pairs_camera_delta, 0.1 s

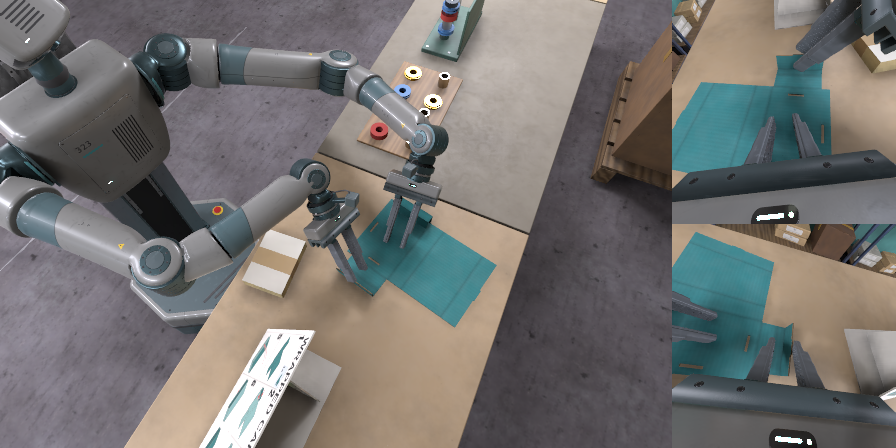R 48 111 987, 40 82 42, -62 58 -53, 33. L 150 40 1054, -25 90 35, -91 -34 23, 32. Base. Camera 1855, -4 -47 -88

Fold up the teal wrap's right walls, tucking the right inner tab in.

R: position x=+3 y=+0 z=+4 rotation rx=+1.1 ry=+0.4 rz=-0.5 grip=-1 | L: position x=+1 y=+8 z=+16 rotation rx=+1.6 ry=+0.2 rz=-0.2 grip=+1 | base forward=+0 left=+0 turn_left=+0.0
